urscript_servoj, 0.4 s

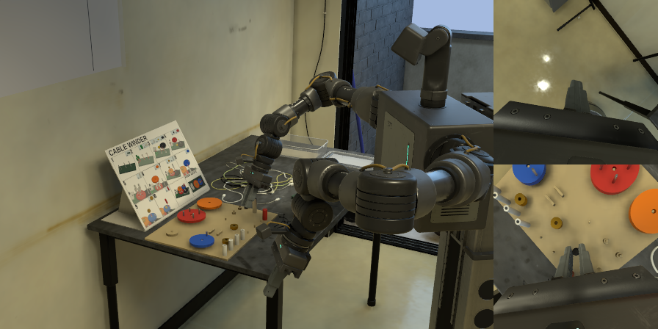R joints 91 79 -117 109 -39 -8 -93, 466 -483 72, 38 19 -91, 44 -90 0, 13. L joints 104 47 -105 129 -77 -20 -9, 507 291 202, 42 0 -91, 0 -100 0, 0. Torso joints 710. Base. Camera 699 1454 925, -11 -93 -34, -99 12 0
servoj([1.5815, 1.3854, -2.0399, 1.8941, -0.6892, -0.1357, -1.6156]) # right
rq_move(225) # right
servoj([1.8084, 0.8159, -1.8262, 2.2485, -1.3418, -0.3524, -0.1611]) # left
rq_move(255) # left
set_torso([0.710])
set_base([0.000, 0.000, 0.0000])

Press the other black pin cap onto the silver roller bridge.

servoj([1.5945, 1.5649, -2.0046, 2.0437, -0.7606, -0.2889, -1.3891]) # right
rq_move(255) # right
servoj([1.8090, 0.8156, -1.8263, 2.2499, -1.3427, -0.3526, -0.1590]) # left
set_base([0.000, 0.000, -0.0002])
